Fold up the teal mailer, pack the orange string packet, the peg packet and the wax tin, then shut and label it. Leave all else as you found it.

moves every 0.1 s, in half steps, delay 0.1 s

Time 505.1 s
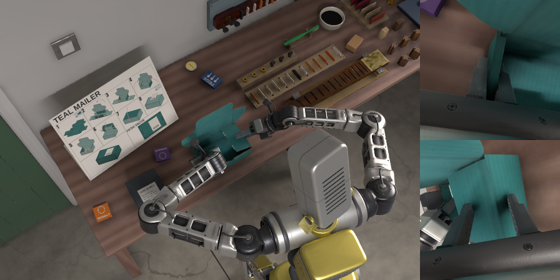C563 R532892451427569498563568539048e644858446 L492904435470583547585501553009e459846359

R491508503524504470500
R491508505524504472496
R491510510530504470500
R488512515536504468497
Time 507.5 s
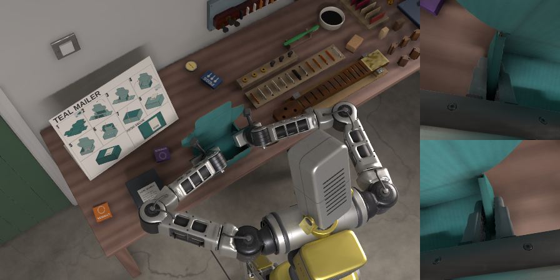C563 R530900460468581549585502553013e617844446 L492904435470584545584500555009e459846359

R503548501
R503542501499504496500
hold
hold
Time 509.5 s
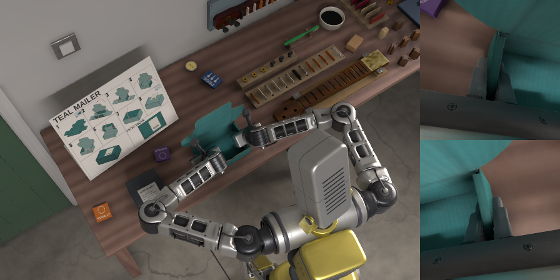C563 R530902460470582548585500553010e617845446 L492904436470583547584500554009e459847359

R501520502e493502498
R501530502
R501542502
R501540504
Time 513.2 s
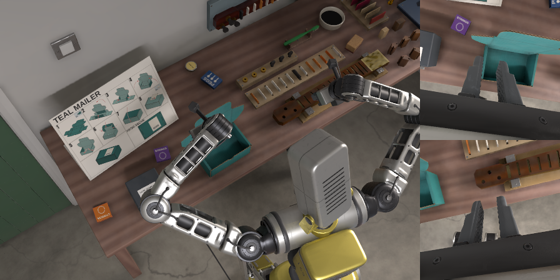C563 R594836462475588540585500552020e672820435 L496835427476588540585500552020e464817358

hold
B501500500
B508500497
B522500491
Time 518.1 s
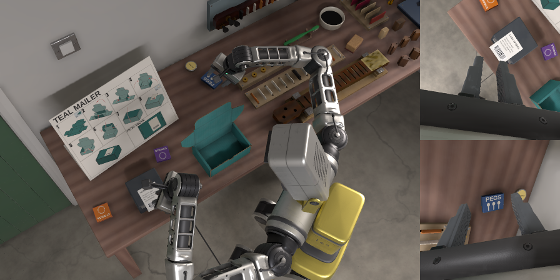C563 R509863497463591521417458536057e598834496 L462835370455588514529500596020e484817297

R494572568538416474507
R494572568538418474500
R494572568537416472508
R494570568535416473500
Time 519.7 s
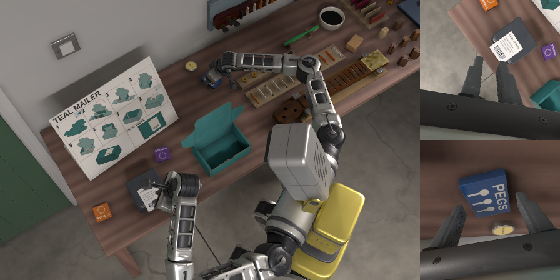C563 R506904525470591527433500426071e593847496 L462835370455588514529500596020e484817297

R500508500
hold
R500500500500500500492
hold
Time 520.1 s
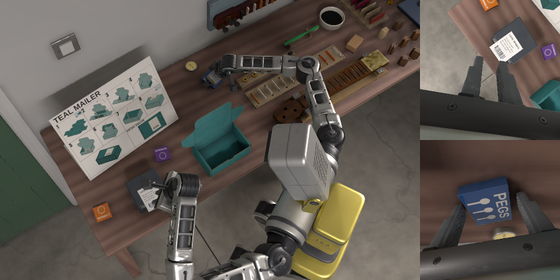C563 R506907525470591527433500426071e592848496 L462835370455588514529500596020e484817297

R500500500500500500488
hold
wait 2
R500500500500500500497
hold
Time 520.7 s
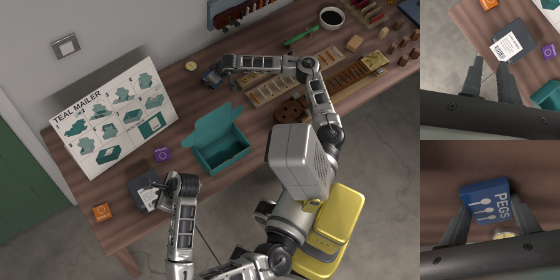C563 R506907525470591527433500426054e592848496 L462835370455588514529500596020e484817297

hold
R501476502
R506450498e511476502
R533434486500498500500
R567434472500494500500
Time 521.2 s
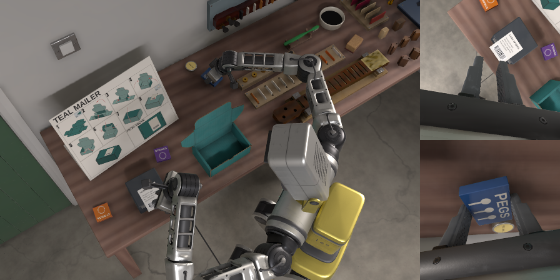C563 R507900525470591527433500426053e593846496 L462835370455588514529500596020e484817297

R584434466500494500500
R585434464500494500500
R583436460499494498500
R584438456497492499500
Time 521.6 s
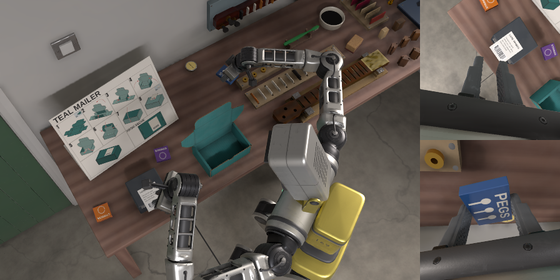C563 R524886517469591526436500423053e610841496 L462835370455588514529500596020e484817297

R582438450
R578438445500494500500
R573442436499492498500
R566444428499492498500
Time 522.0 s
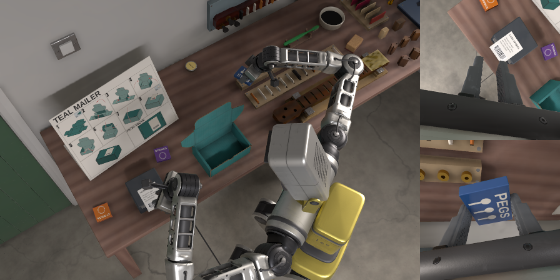C563 R539875508467591525439500420053e627840493 L462835370455588514529500596020e484817297

R549448417499494498500
R533452406499494498500
R506462398497494499500
R484472395498494501500
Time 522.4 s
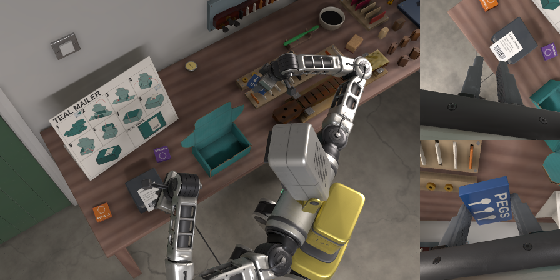C563 R550863488466591523444500417053e634840490 L462835370455588514529500596020e484817297

R465482394500494500500e424466525
R453492396499492498500
R444506401499492498500
R441520404498494501500
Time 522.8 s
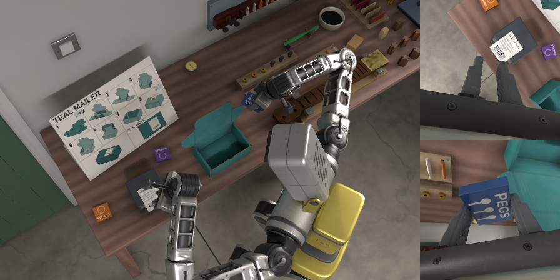C563 R542859467466591522448501415053e619834495 L462835370455588514529500596020e484817297

R438536414498494501500
R438550420498494501500
R441562430500494500500e396498488
R443572435501492502500e405508483
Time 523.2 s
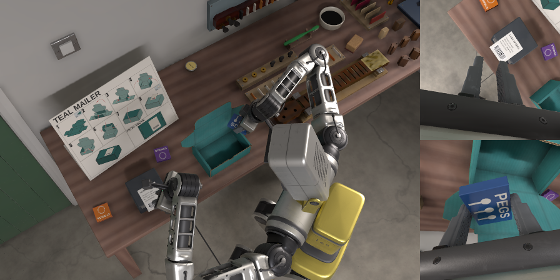C563 R529868449465592520451500413053e594829495 L462835370455588514529500596020e484817297

R447580445499492503500
R452582453498494501500
R471554472
hold
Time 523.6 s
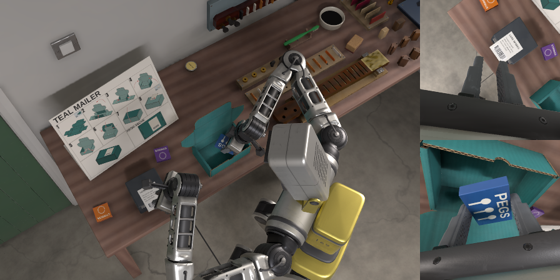C563 R518884437464592518455500411053e575833491 L462835370455588514529500596020e484817297

hold
hold
hold
hold
R491534516500498500500
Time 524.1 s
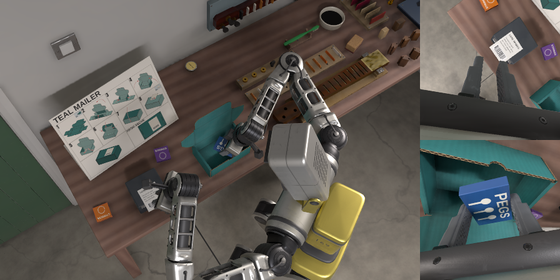C563 R518885437464591518455500410053e573834490 L462835370455588514529500596020e484817297

R483570529
R482590528
R485584518
R492562507
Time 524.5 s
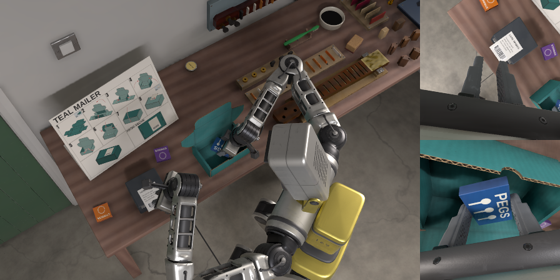C563 R515897442464592518456500410053e575841492 L462835370455588514529500596020e484817297

R497536503
R500514500
hold
hold
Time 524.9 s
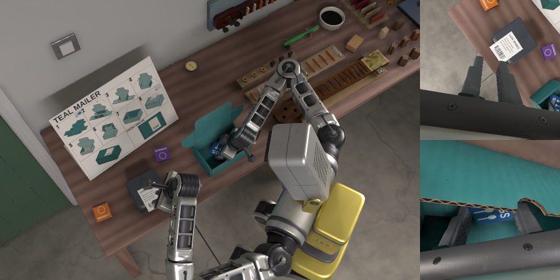C563 R514906443464591518456500410053e575846492 L462835370455588514529500596020e484817297

R500500500
R500500500500500500515
hold
hold
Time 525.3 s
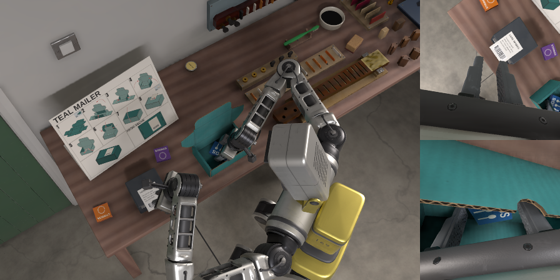C563 R514906443464591518456500410068e575846492 L462835370455588514529500596020e484817297

hold
R500496500
R503470497
R506442494
R515428488
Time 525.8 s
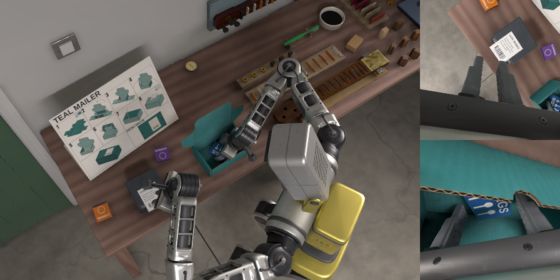C563 R515902442463591518456500410068e575845492 L462835370455588514529500596020e484817297

R525430481
R528434477e496456495
R526438478
R516462486
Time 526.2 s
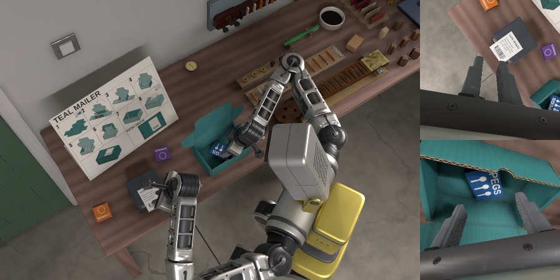C563 R520887438463591518456500410068e575837491 L462835370455588514529500596020e484817297

R506486494
R500500500
hold
hold
hold
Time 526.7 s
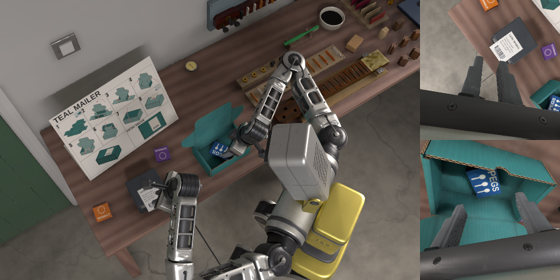C563 R521884437464591518456500410068e575834491 L462835370455588514529500596020e484817297

R505456507491524505500
R508414516482548510500
R510394522479558514500
R508398529479558512500
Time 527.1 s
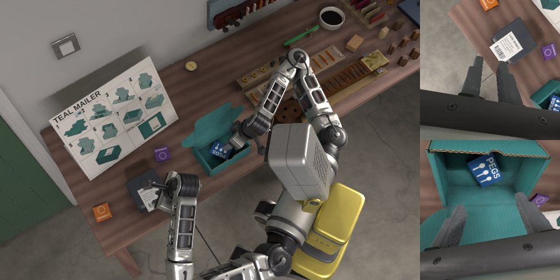C563 R522873439463591518438490422068e577830491 L462835370455588514529500596020e484817297

R505402538479558512500
R500406547479558514500
R494416561477558514500e541476502
R488428574477558514500
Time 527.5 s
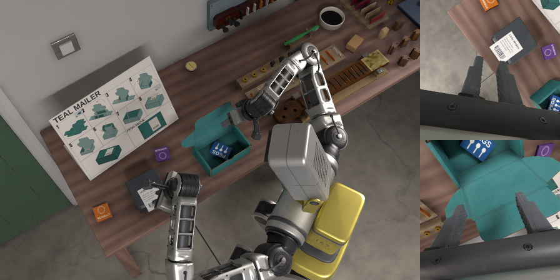C563 R523852448462590520413473458068e584823492 L462835370455588514529500596020e484817297

R482446587479558514500
R476464593479558514503
R469482600480558516500
R468498601478556516500
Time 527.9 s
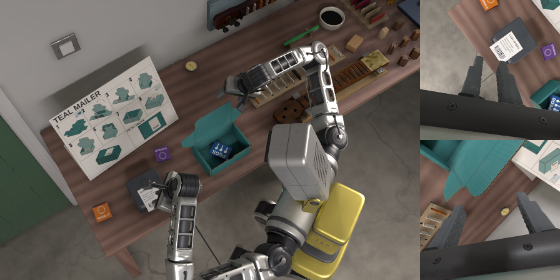C563 R519841466462590521408461503071e592822493 L462835370455588514529500596020e484817297

R463510600478556516500
R461520599478556516500
R459528595480556516500
R460534592478558516500
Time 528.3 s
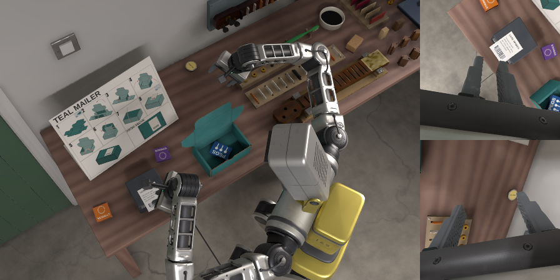C563 R511844488461589522423455546071e594826495 L462835370455588514529500596020e484817297

R458538591478558516500e490514501
R457542589478556516500
R456544586479556518500
R455550584479556518500
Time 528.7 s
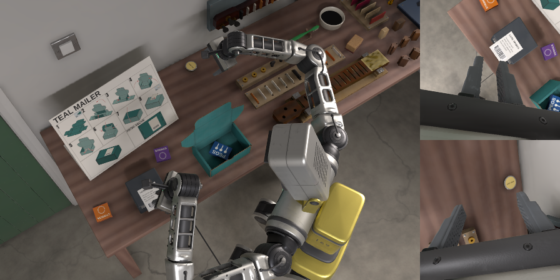C563 R502852507461589524455459579071e592830495 L462835370455588514529500596020e484817297

R455554582479556518500
R455558577479556518500
R458564572477554519500
R461572569477554519500
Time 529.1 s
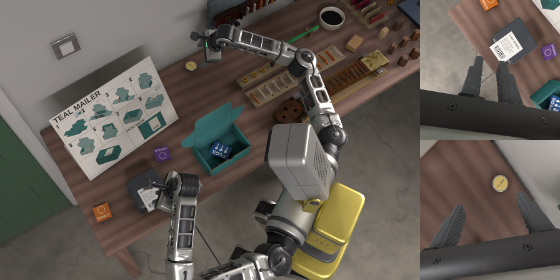C563 R495862522460588526492469595071e584834494 L462835370455588514529500596020e484817297

R466580561477556519500
R472588552479556518500
R479594543477556519500
R484598533479552518500
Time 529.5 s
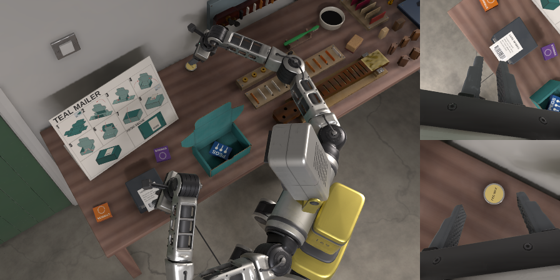C563 R488878536460587527534487593071e575841492 L462835370455588514529500596020e484817297

R485594522488532513500
R483582512
R489550506
hold
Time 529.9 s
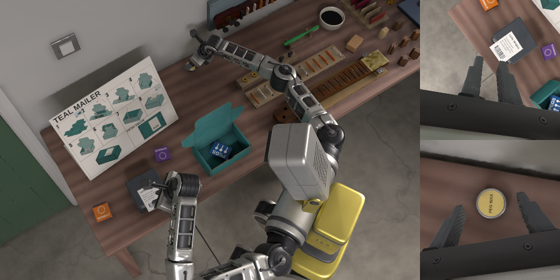C563 R485898542459587528557500582071e570849489 L462835370455588514529500596020e484817297

hold
R500498500500500500500
R500500500
R497502499500500500497
R496512499
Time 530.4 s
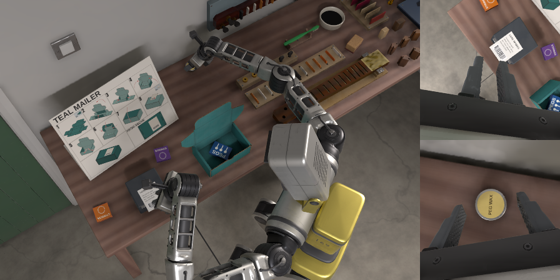C563 R485900542459587528557500582071e569850488 L462835370455588514529500596020e484817297

R494524502500500500496
R494532502
R498532501
R500520500
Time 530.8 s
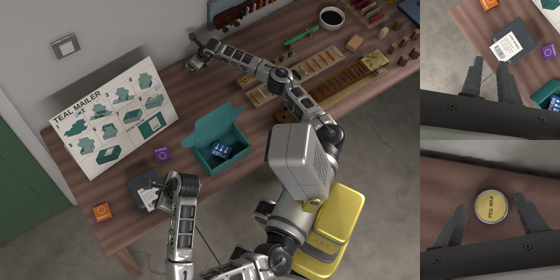C563 R484904542459587528557500582065e567852487 L462835370455588514529500596020e484817297

hold
hold
R500500500500500500492
hold
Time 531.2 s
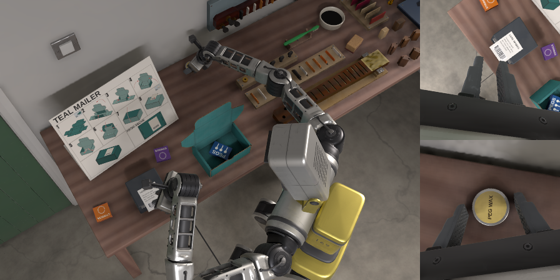C563 R484907542459586528557500582065e566853487 L462835370455588514529500596020e484817297

hold
hold
R500500500500500500488
hold
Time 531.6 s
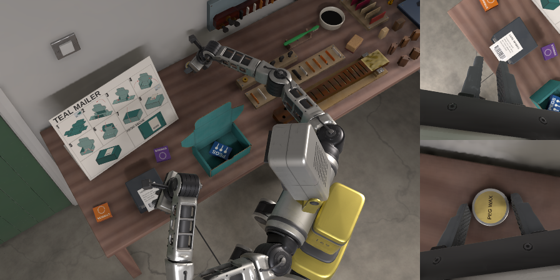C563 R484907542459586528557500582057e566853487 L462835370455588514529500596020e484817297

hold
hold
R500500500500500500496
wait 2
R500476500 L470532504499514498508
R500456500 L440562511499528496517
R500462500 L423580510499532496500
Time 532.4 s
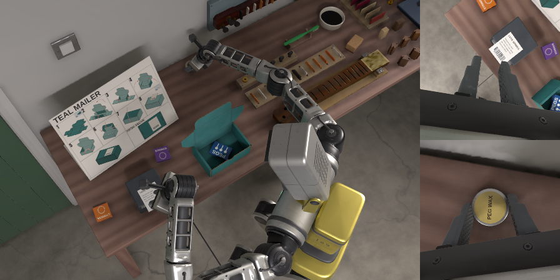C563 R484905542458586528557500582048e567853487 L460837370456588515533500594025e484819296

L426576511499534498508
L426576511500534500500
L426576511501534502509
L427576511503534501500
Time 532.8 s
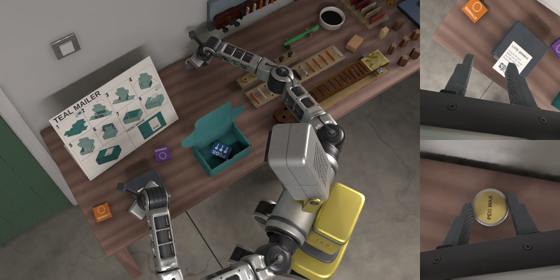C563 R484901542459586528557500582048e567851488 L443856373464590526557500582054e482829294

L427576511503534501509
L426576511503534501500
L426576513503534503508
L426574513503532503500
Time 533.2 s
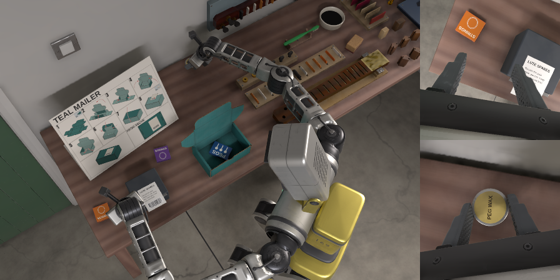C563 R484901542459586528557500582048e567851488 L427872375471589535575499566071e480836295

L426574513503532503509
L426574513504534505500
L431576514506532506500
L453580517504520505500
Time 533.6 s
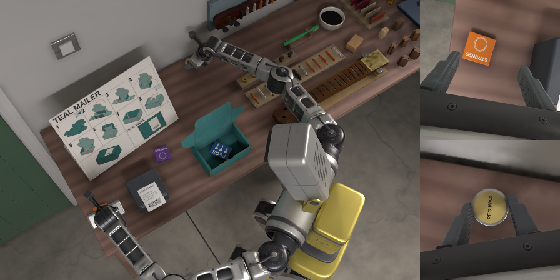C563 R484901542459586528557500582048e567851488 L412888378478587543589500546080e477844304

L479576518
L494548513
hold
L501500502
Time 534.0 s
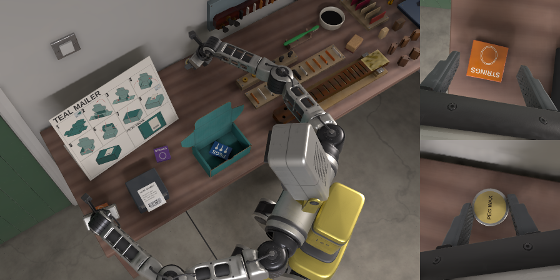C563 R484901542459586528557500582048e567851488 L407900380480587545592500540080e476850312

hold
hold
L500500500
L499506503500500500496
L494518506
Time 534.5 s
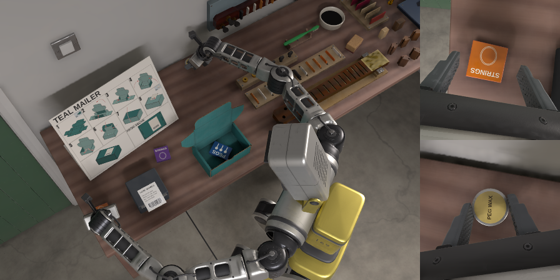C563 R484901542459586528557500582048e567851488 L407900381479587546591500541080e476850312

L492528507499502498496
L495532504
L501526502
L502514499
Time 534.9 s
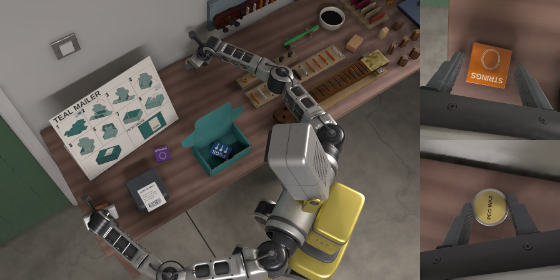C563 R484901542459586528557500582048e567851488 L406905382480587545592500540072e475853315

hold
hold
L497500499501500502492
hold
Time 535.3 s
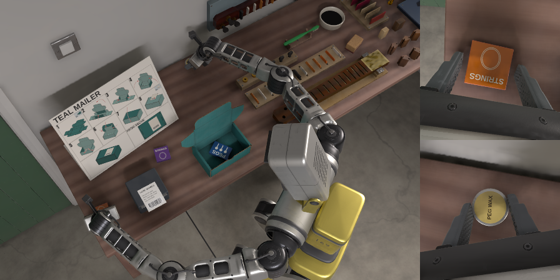C563 R484901542459586528557500582048e567851488 L406907382480587545592500540072e475853315

L500500500
hold
L500500500499500498488
hold
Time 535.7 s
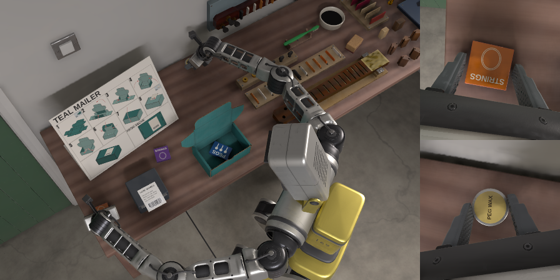C563 R484901542459586528557500582048e567851488 L406907382480587546592501540064e475854315

L500500500500500500500
hold
L500500500500500500497
hold
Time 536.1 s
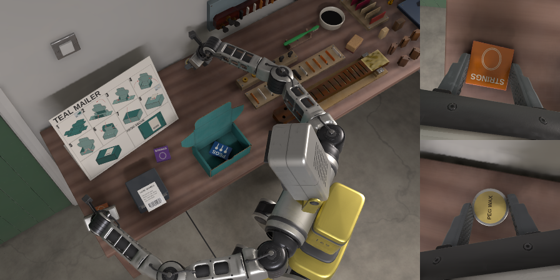C563 R484901542459586528557500582048e567851488 L406907382480587546592500540055e475853315

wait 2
R510486475 L500482500
R523474450 L500464500e498476494
R534464433 L513450500
R537462423e569478527 L544442497
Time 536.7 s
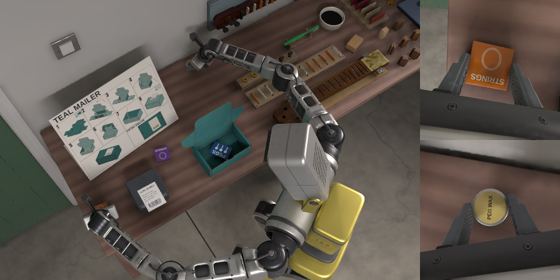C563 R486898537458586529557500582048e574850491 L406903382480587546592500540054e475851314

R538458416 L571434496
R542458413 L583432494
R542458413 L586438497
R540458416 L590444498
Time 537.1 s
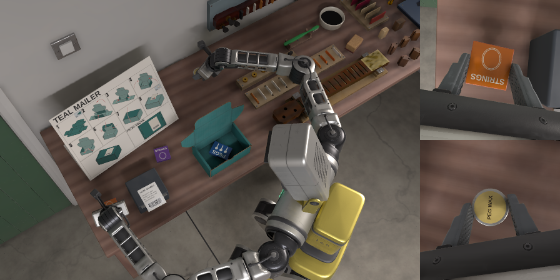C563 R494890520458586529557500582048e588846495 L418890381480587546592500540054e478845302

R534462429 L594452501
R520480459 L598464508
R506494487 L602476513
L603486517
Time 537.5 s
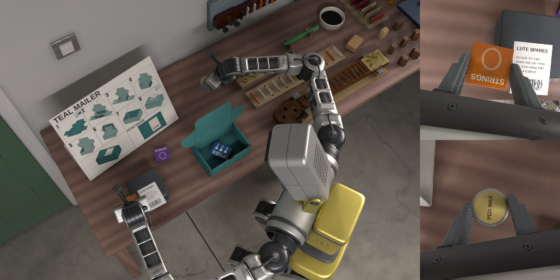C563 R500883507458586529557500582048e595843496 L435881381480587546592501540054e482841292

L606492518
L605498520
L603504521
L603510521e495490510
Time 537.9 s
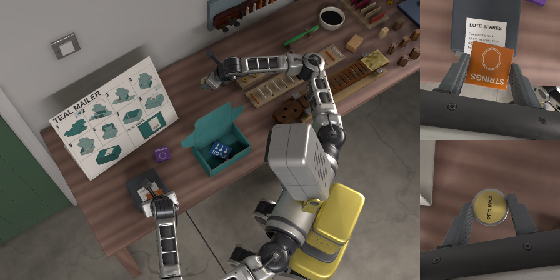C563 R500882506459586528557500582048e595843496 L460878385480587545592500540054e483840289

L589512517e493494515
L549508508e496498506
L513504502
hold
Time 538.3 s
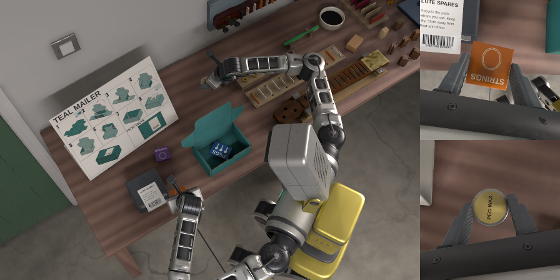C563 R501883506459586528557500582048e595844496 L478880388480587546592500540054e482839291

hold
hold
hold
B498500493
B494500478
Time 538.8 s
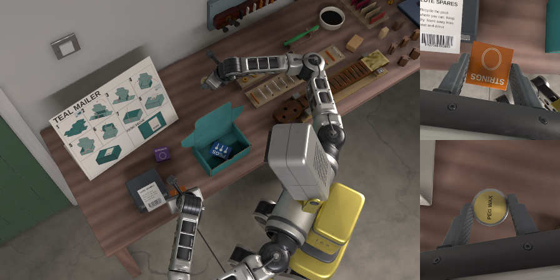C563 R500883506458586528557500582048e595843496 L477880388480587546592500540054e482839291

R503500501 L501500502 B490500460
R505498502 B486501445
B484501436
L503500501 B483501434
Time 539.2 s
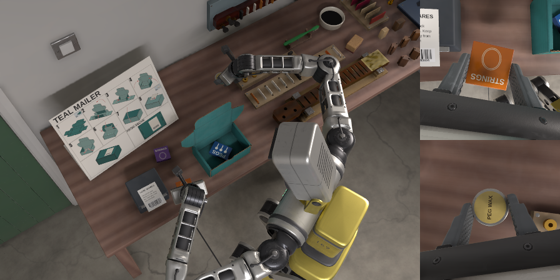C563 R514883511461586532563500578048e611843493 L482880395484587547595500532054e478839301

R500500500 B484501437
L500500500 B486501446
B490500460
R497500499 B494500478
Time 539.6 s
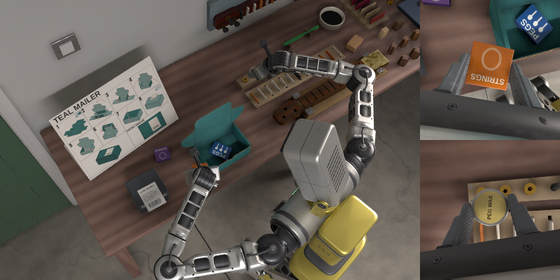C563 R552883519468586539578500563048e640843482 L496880412494587549599500512054e473839318

L497500499
R496500499
hold
hold
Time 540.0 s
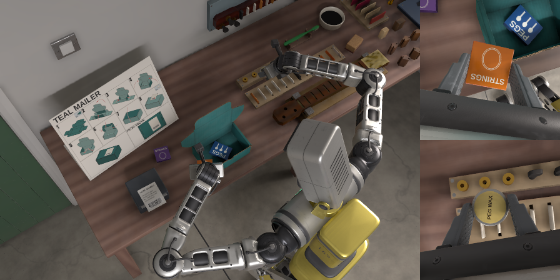C563 R559883519470586540580500560048e645843479 L499880415496587549600500508054e472839322

hold
hold
L531502529500486500500
L562504561498472501500
